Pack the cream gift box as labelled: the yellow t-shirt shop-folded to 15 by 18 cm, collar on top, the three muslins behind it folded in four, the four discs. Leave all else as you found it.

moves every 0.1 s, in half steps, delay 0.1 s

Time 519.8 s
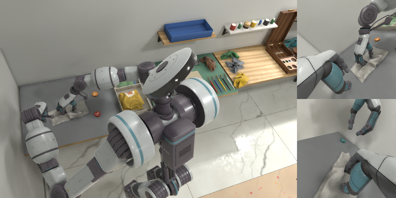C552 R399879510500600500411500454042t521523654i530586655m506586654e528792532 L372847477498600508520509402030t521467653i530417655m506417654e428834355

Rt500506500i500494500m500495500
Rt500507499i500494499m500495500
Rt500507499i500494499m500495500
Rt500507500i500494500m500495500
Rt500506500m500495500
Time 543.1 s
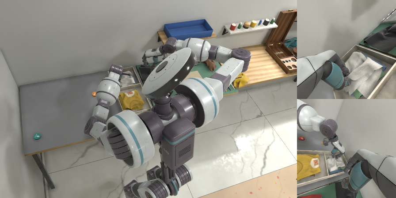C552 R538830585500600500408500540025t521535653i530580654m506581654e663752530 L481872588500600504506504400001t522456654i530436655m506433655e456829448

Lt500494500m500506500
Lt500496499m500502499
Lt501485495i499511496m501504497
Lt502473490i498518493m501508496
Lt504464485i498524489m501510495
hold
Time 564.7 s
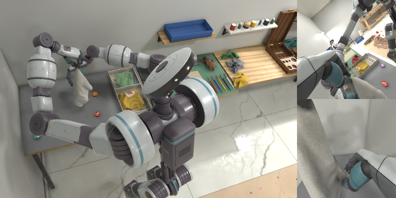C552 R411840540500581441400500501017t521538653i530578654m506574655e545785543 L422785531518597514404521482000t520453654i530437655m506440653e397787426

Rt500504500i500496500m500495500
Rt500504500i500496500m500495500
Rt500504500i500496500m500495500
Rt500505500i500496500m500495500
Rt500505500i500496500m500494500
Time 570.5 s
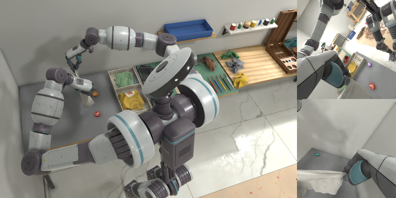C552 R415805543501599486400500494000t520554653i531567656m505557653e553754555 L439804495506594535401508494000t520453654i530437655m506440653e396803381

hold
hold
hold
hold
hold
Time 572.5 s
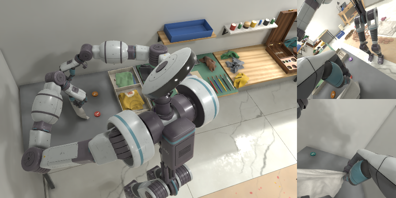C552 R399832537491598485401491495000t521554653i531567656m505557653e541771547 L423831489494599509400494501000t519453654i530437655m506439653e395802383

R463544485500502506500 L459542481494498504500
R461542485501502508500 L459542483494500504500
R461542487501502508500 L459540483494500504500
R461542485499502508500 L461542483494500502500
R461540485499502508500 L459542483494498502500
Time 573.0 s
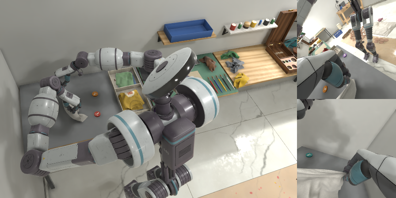C552 R389843533486598485401485496000t521554653i531567656m505557653e534779541 L413841485492600504400492501000t519453654i530437655m506439654e395802379

R461542485499500508500e468526474 L459542483494498504500
R461542487499500508500 L461542485
R461542487501502508500 L463544485496500504500
R465544487506502506500 L463544485496500504500
R465542485510502507500 L463544483498500506500
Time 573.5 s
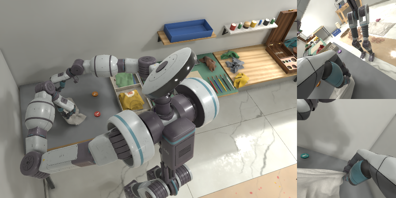C552 R378854529480597486402479496000t521554653i531567656m505557653e526786534 L402853481489599500401489502000t519453654i530437655m506439654e396803378

R465544485512502507500 L463544483500498506500
R467548486512502507500 L465548483500498506500
R467546486512500507500 L467548486500500506500
R467544486512500507500 L467546486499500508500
R473538488510500507500 L473538488
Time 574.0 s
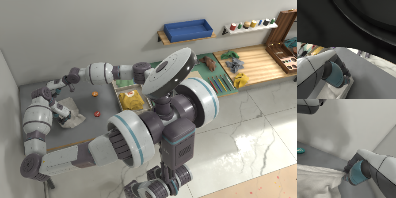C552 R370865526475597495403475494000t521554653i531567656m505557653e518791526 L395863478485599500401485502000t519453654i530437655m506439654e396804375

R480528493e481508481 L481528491500498504500
R490514497504502502500 L490516495
hold
hold
hold
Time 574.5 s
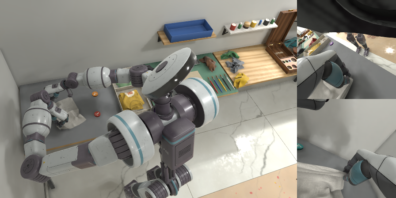C552 R368869525473596498404473494000t521554653i531567656m505557653e516792523 L392867477483599500401483501000t519453654i530437655m506439654e397804374

hold
hold
hold
R498506500 L496506498
R494514500 L494514498500500498500
R492520497 L492520495498500496500
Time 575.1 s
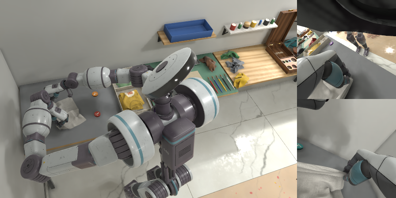C552 R367871525473596498404473494000t521554653i531567656m505557653e515793522 L391869477483599500401483501000t519453654i530437655m506439654e397805374

R492518497 L490520495
R492518497 L490520495500500496500
R494518500 L492518497
R496512498 L496512498
L498504498
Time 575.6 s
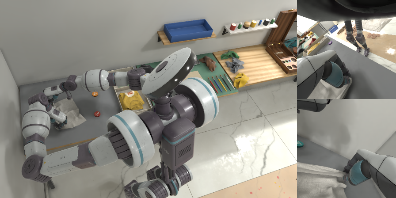C552 R365875524473596498404473494000t521554653i531567656m505557653e512796518 L390873476486599501401486502000t519453654i530437655m506439654e398806375

hold
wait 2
R498500502t504525489i498480491m501497497 L498500498t505471488i498520491m501506496
R496500500t502505497i498498498m500510501 L496500498t504487494i499505497m500495499
R494498500t501485500i498515499m499522503 L494500498t502507499i498487501m500483501
Rt500476501i498519500m499527502 L494500498t501514500i499481500m500485500
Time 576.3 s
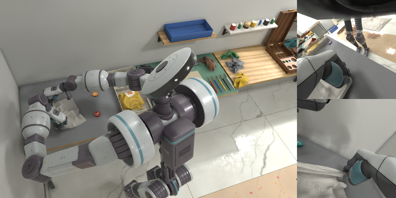C552 R365875524473596498404473494000t521554652i532569655m505562653e512795517 L389873476486599501401486502000t519452652i532436655m506435653e397806374

R496500498t500472501i498520499m501519500 L494500498t502517501i499480500m500483501
R496502496t500485501i499510500m501512500 Lt500510501i499490499m500492501
R494500496m501505500 L496500500t500503501i499498500
R494498498i500499500 L494498500i500501500
Rt500501500 Lt500499500
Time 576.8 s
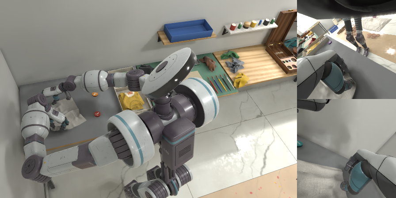C552 R364874523473596498404473494041t522527653i530589655m506588654e510795516 L388873475486599500401486501030t521467654i530417655m506417655e397806374

hold
hold
hold
R500478500500500498500 L500480500500496496500
R500456500500500496500 L500458500500490494500
R498438502500498494500 L498440500501482492500e487478487
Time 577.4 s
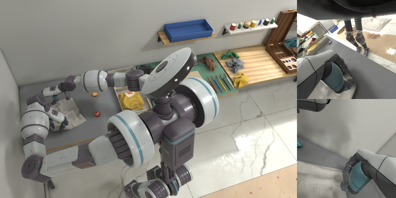C552 R364872523474596498404474494040t522528653i530588655m506588654e511793518 L388871475487599500401487500029t521466653i530418655m506417655e397805374

R502446498500496494500 L502442500501476492500
R504458500501496492500e499466520 L502450502501470492500
R508468505501494492500e501470518 L506460504502466494500
R513474509500494494500e505478516 L512470507502464496500
R519478509500494494500 L514472507502462496500
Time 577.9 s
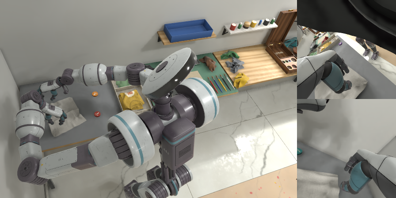C552 R365860524480598498403480490040t522528653i530588655m506588654e511786523 L389858476493600499404493473029t521466653i530418655m506417655e395801368

R521478510500494494500 L517472509502462496500
R523482510501494492500 L522478508502462496500
R525488512500492494500 L523482510502462496500
R525488514500492494500 L521484510504462496500
R527494514500494494500 L521488510504464496500
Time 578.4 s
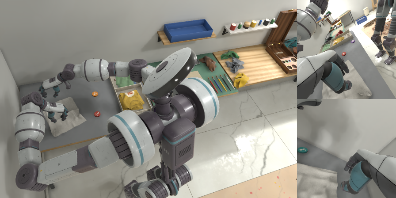C552 R371856527484599498402484485040t522528653i530588655m506588654e515783527 L394852478496600498417496445029t521466653i530418655m506417655e396801359

R527492512500494494500 L521490510502464496500
R525494510501494492500 L521490510502462496500
R521496510501494492500 L519492509502462496500
R519498509500494494500 L518494507502462498500
R519500511500492496500 L516494507502462500500
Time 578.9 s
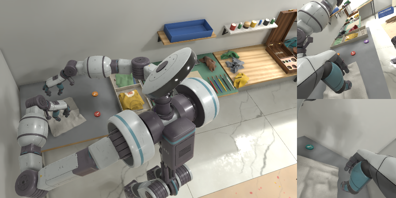C552 R377855529490599498403490480040t522528653i530588655m506588654e518782531 L399849481500600499439499421029t521466653i530418655m506417655e398801352

R519500509500492498500 L518494507502464500500
R519500509500492498500 L515494509502464500500
R519500509500492496500e507494509 L515494509500462502500
R517500509500492496500e505492508 L516496507500462502500
R517500509500494496500 L516496507502462500500
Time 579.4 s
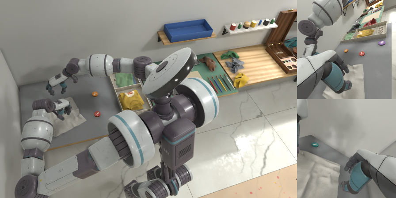C552 R382855532493600498404492473040t522528653i530588655m506588654e520781533 L403848483500600499467499405029t521466653i530418655m506417655e399801347

R517500509500494496500 L516496507502462500500
R517500511500492496500 L515498509500462500500
R517500511500492498500 L515498509500462502500
R517502509500492498500 L515500509500462502500
R516500507500492498500 L514498507500464502500
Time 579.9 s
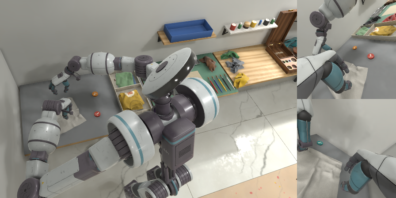C552 R387855534495600498406495467040t522528653i530588655m506588654e523781534 L407847485500600500500500400029t521466653i530418655m506417655e403805346

R512498507502494496500 L512498507500470500500
R510500507 L508500503500478500500
R506500502500498498500 L504502502
L502500500500496502500
hold
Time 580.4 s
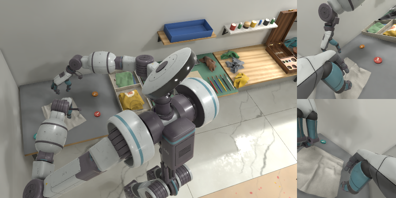C552 R389855535497600498407497463040t522528653i530588655m506588654e523781535 L409847486500600500520500402029t521466653i530418655m506417655e405809347

L500500500500500500500
hold
hold
R524500502t500497500i500503500m500504500 L490500505500506500500t500503500i500497500m500497500
R552500502500498500500t500493500i500507500m500507500 L475500512500514500500t500507500i500494500m500494500
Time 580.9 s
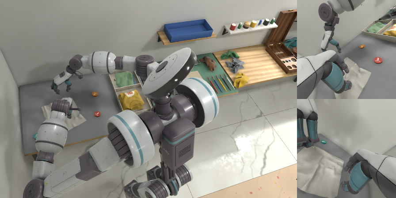C552 R390855535497600498407497463041t522527653i530589655m506589654e524781535 L408847486500600500519500402030t521467653i530417655m506417655e405809347

R588502504500496500500t500493500i500507500m500507500e591500549 L460502523500522500500t500510500i500491500m500491500
R604502500500494500500e604500552 L452504529500528500500t500509500i500491500m500492500
R607504494500494500500e605500546 L448506532500530500500
R596506483498494500500e592504533 L448508532500530500500
R574504473498494500500e570502523 L451510535500530498500
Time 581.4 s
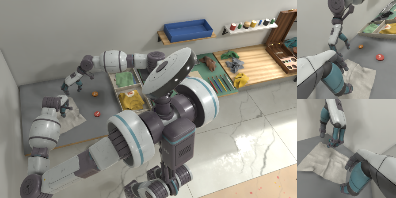C552 R414855534497600499409496459055t521521653i530596655m506596654e548781547 L397848493499600500496500400051t521478653i530406655m506406655e401806355

R555506464498494500500 L455510535500532498500
R536510450498492498500 L459514537500532500500
R524508444498494498500 L461512541502532500500
R515506435498494498500 L463514541502534500500
R511510429500494500500e500504498 L465518542502534500500
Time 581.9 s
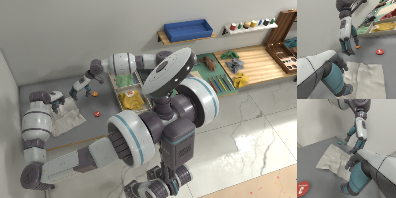C552 R423857524497600499411497455055t521521653i530596655m506596654e557783548 L387851501500600500471500404052t521478653i530406655m506406655e398807369

R506512424500492500500e492504495 L467520542502534500500
R501512426500492500500e486506493 L469524542500534500500
R495516429498494500500e481514491 L473526540500534500500
R491518435498494500500 L475526538500534500500
R482520439498494500500 L479528535502532500500
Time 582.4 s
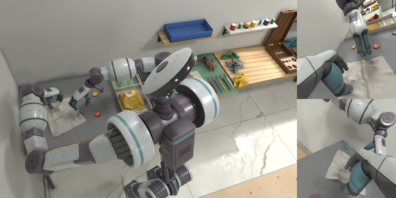C552 R423861504497600498414497450055t521521653i530596655m506596654e553785547 L379858513501600501441501419052t521478653i530406655m506406655e399807389

R472520440500494500500 L482526531502530500500
R460526441500494500500 L484530527500528500500
R448530438500494500500e436518465 L486534527500528500500
R434534439500494500500e425518458 L486536525500526500500
R428534441500494500500e419520452 L488536523500526500500
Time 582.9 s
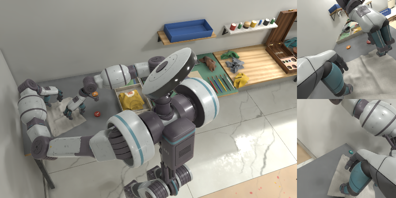C552 R412867489498600498416497445055t521521653i530596655m506596654e539790539 L375865520502600502423503437052t521478653i530406655m506406655e401805407

R436534447e431522453 L493532516500522500500
R451524462500498502500 L495522512502516500500
R473510482 L496508506
hold
R500500500
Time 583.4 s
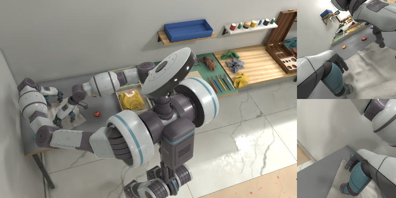C552 R402872481498600497418496443055t521521653i530596655m506596654e528793531 L374870523503600502416504446052t521478653i530406655m506406655e403804416

hold
hold
hold
hold
R498498502
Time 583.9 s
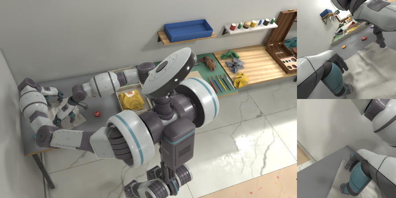C552 R402872481497600497418496444055t521521653i530596655m506596654e528794531 L374870523503600502416503446052t521478653i530406655m506406655e403804416

hold
hold
hold
R500506498 L500506500
R502510498 L500510502
R502518496 L500518502
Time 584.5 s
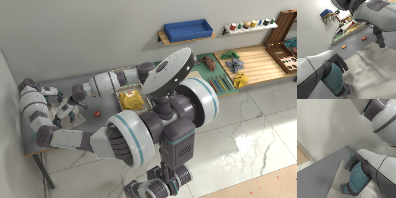C552 R402873481497600497418496444055t521521653i530596655m506596654e528794531 L374871523503600502416503446052t521478653i530406655m506406655e403804417

R502522496 L500520504500502500500
R502526496 L500524502
R502524498 L500524502
R500518500 L498520500
R500514500 L500514500
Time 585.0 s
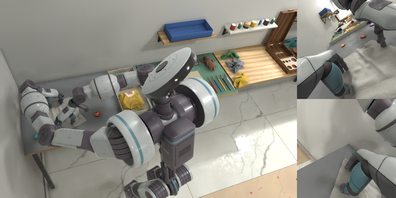C552 R402878480497600497418496443055t521521653i530596655m506596654e528797529 L374877523503600502416504447052t521478653i530406655m506406655e405805420

R500508500 L500508500
hold
hold
Lt501500500
hold
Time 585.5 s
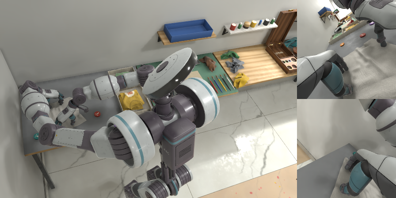C552 R402879480498600498418497444055t521520653i530596655m506596654e528797529 L374877523502600502416503447052t521478653i530406655m506406655e405805420

Rt500505500i500496500m500497500 Lt501494500i500504500m500504500
Rt500506500i500495500m500495500 Li500506500m500506500
Ri500495500m500495500 Lm500506500
Rt500505500i500495500m500495500 Lt500495500i500506500m500506500
Rt500504500i500495500m500495500 Li500506500m500506500
Rt501504500i500495500m500495500 Lt500495500i500506500m500506500
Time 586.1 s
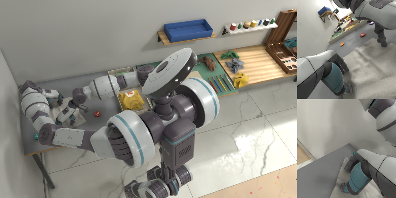C552 R402879480498600498418497444044t521525653i530589655m506589654e528797529 L373877523502600502416503447040t521474653i530414655m506414655e405805420

Rt501505500i500495500m500495500 Lt500494500i500506500m500506500
Ri500495500m500495500 Lt500494500i500506500m500506500
Rt500505500i500495500m500495500 Lt500494500i500506500m500506500
Rt500505500i500495500m500495500 Lt500493500i500506500m500506500
Rt500505500i500495500m500495500 Lt500493500i500506500m500506500
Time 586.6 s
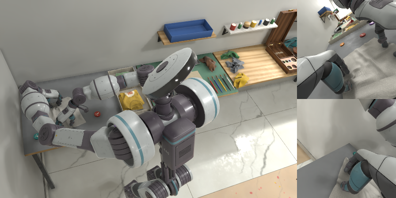C552 R402879480498600498418497443031t521529653i530581655m506581654e528797529 L373877523502600502416503447025t521469654i530423655m506424655e405805420

Rt500506500i500495500m500495500 Lt500492499i500506499m500506499
Rt500506500i500495500m500495500 Lt500492499i500506499m500506499
Rt500506500i500495500m500495500 Lt500493500i500505500m500506500
Rt500506500i500494500m500495500 Lt500494500i500504500m500505500
Rt500506500i500494500m500495500 Lt500494500i500504500m500505500
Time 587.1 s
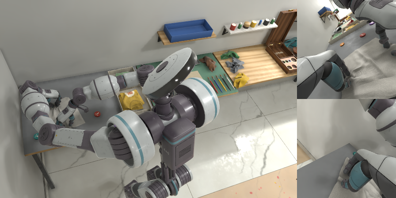C552 R402879480497600498418497443017t521536654i529573655m506573655e528797529 L373877523502600502416503447007t521460654i530432655m506433655e405805420

R500508502500500500500t500507500i500494500m500495500 Lt500493499i500505500m500505500
Rt500507500i500494500m500495500 Lt501493499i500505500m500504500
R500506500t500507500i500494500m500495500 Lt501493500i500505500
Rt500507499i500494499m500495500
Rt501507499m500495500 Lt500494500
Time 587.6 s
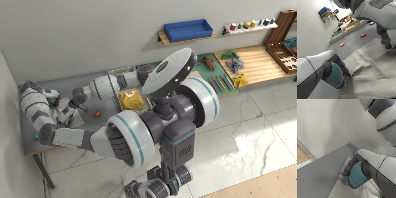C552 R402879480498600498418497443000t521545654i530564655m506566655e528797529 L373877523502600502416503447000t521453654i530438655m506439655e405805420

Rt501507499m500496499 Lt500493499
Lt501485495i499508497m500504498
Rt501508498i500494498m500498499 Lt503474489i499516493m501508496
Rt502520493i499486494m500494497 Lt505466484i498522490m501511494
Rt504530487i499478490m501490495
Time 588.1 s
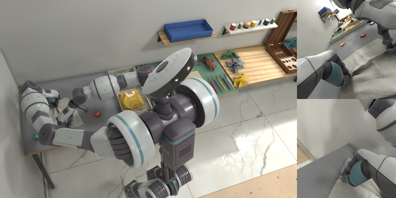C552 R402879480498600498418497443000t521548654i530563655m506561654e528797529 L373878523502600502416503447000t520448653i532439655m506442654e405805420

Rt505532486i499478490m501490495 Lt505469486
Rt506529487m501492496
Lm502506496
hold
hold
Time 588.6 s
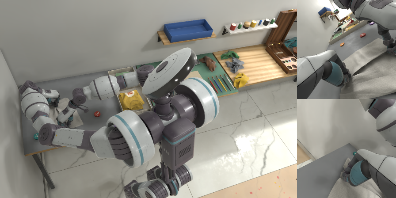C552 R402879480497600498418497443000t519552653i529561654m506559653e528797529 L373878523503600502416503447000t520447653i531439654m506443653e405805420

hold
R500494502 L500494500498498502500
R500480502 L502482500
R500462500500502500500e501476516 L502464500498498504500
R500450500500504500500e503470518 L502454500498498504500
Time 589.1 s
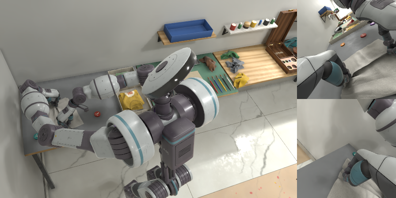C552 R402874481497600498417497444000t519552653i529561654m506559653e528795530 L374873523500600501416501445000t521447653i531439654m507443653e404805418

R500446500i499478490e503470518 L502448502498500504500
R500448502500504500500e503474516 L504448504
R498448504t502498500i500502500m499505501e501474516 L505448508500504500500
R498448506498504500500i499504500e501472516 L503448510500504498500t501501500i498497500m499493501
R497448508t502504499i499499499m500503500 L503446510500504498500
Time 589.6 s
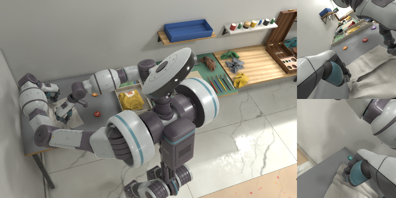C552 R402862481497600498415496447000t520550653i530563655m506562654e529788535 L375861525499600500415500447000t521447653i531437655m507441653e401801416

R497448508500504500500t505528488i499482491m501493495 L503448510498504500500
R498448506500504500500t504522492i499486494m501494497 L505448510498504500500t502488496i500508497m500501500e489476509
R496446506500506500500t503512496i501492497m500497499 L503448510500504500500m500503499
R496448506t503504498i502497499m499500500 L503448508500506500500t502495498i500504499m500501500
R496450504500504500500t502499500i501500500m499501501 L505450510500506498500t501500500i499500500m500499501
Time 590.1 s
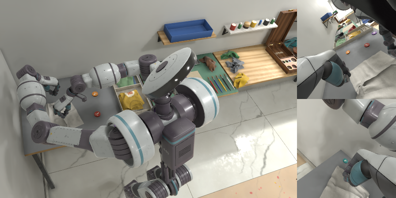C552 R401849483497600498413496450000t519552652i530563654m506563654e529782538 L375847527499600500413499450000t520447653i531436655m506437654e399796418

R496458504500504500500 L503456512500504498500m500499500
R498470504 L501470508t501499499i500501499
R498486502 L502486504500502500500m500500499
Lt501498499m500501500
R500500500m501500499
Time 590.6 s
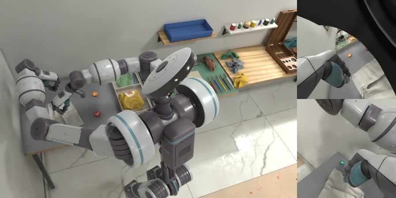C552 R400842484497600498413496452000t519551652i530564655m505564655e529778539 L376841529500600500412500452000t520449652i531435655m506436654e398793421

Rm501499499
hold
R500504500t501497501i500503501m500503501 L500504498t501500500i500499500m500498500
R500512498t501481502i501520503m499518503 L500512498t501509501i501491501m500491501
R500524498t501465501i501537502m500533503e498506496 L500522496t501519501i500484502m500482501
R498532498t501465500i500536499m500533500 L500530494t501521500i499478501m500487499
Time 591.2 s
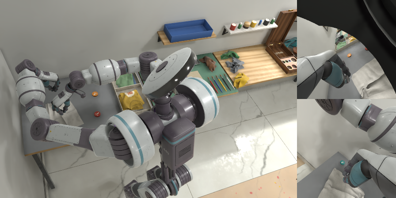C552 R400843484497600498413496452015t520540654i531576657m505575656e529779539 L376842528500600500412500452003t521453653i531430655m506431655e398794420

R498536498500498500500t500476499i499521498m501519498 L499536492500500498500t500514500i499486499m500486500
R498540494t500489499i499509498m500512498 L501540490i499494499m500492500
R498542496500496500500 L501540490502498498500
R498540498 L501538492502498498500t501500500i500501500
R500540498500498502500t501500500i500500499 L501538492
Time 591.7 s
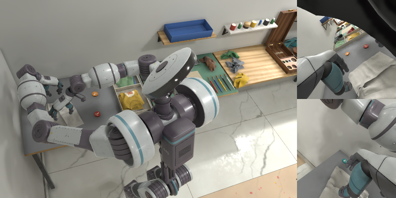C552 R400854483497600498414496450076t521509653i530606655m506605655e528784536 L376852526501600501412502452037t521471653i530413655m506414654e400798418

R500538496500498502500t501501500 L503540492
R500538498e497516492 L501540492500500498500
R498538496500498500500e495514490 L501538492502500498500
R498540496500498500500e497518488 L501538492
R498540496500496500500e497522488 L501540490
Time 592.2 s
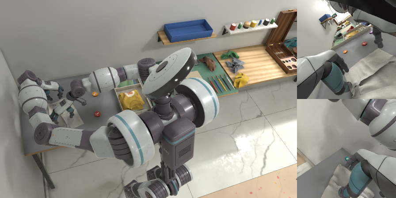C552 R400862482496600498414496448075t521510653i530606654m506606655e528789533 L376861524503600502413503452036t522471653i530414655m506414654e402801418

R498540496e497522488 L501540490500498498500
R498538498500498502500e499520488 L501540492
R498534498500498502500 L500534494502500498500
R500526498 L502526494
R500520498 L502518494
